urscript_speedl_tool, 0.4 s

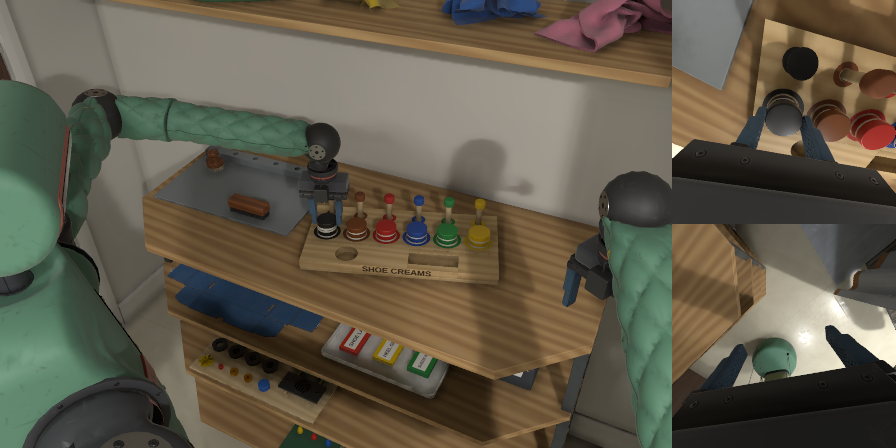R 356 694 646, 0 100 0, 55 0 -84, 110. L -69 906 1208, 1 100 0, 98 -1 -17, 48. Camera 1773, -3 61 79, 100 5 0

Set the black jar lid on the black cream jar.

speedl(in_tool([-0.001, -0.001, -0.001, 0.00, 0.00, 0.00]), a=5) # right
rq_move(0) # right
speedl(in_tool([0.001, -0.004, 0.013, 0.01, -0.01, 0.00]), a=5) # left
rq_move(120) # left
